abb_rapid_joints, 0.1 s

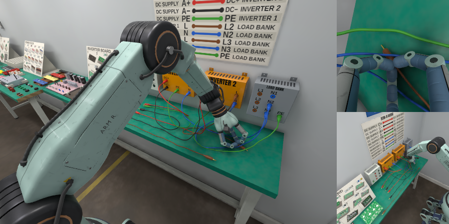R joints 9 41 85 -48 52 -60, 521 -241 10, -6 -61 -79, 7 79 -61, 2, tips 0 -6 130, 11 3 132, -9 3 132. Torso joints 189. Camera -2 -275 519, 66 48 -58, 55 -84 -6
MoveAbsJ [8.8,41.3,85.1,-47.9,52.5,-60.2], vmax, fine, tool0;
g_MoveTo 1.9;
Set_thumb [0.0,-6.3,130.5];
Set_index [10.9,3.0,132.1];
Set_middle [-8.7,3.1,132.3];
Set_torso [188.9];

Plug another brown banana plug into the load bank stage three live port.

MoveAbsJ [7.9,39.6,87.2,-49.3,51.9,-60.1], vmax, fine, tool0;
g_MoveTo 0.0;
Set_thumb [0.0,0.6,126.5];
Set_index [-2.5,-1.7,122.9];
Set_middle [4.3,-2.9,122.3];
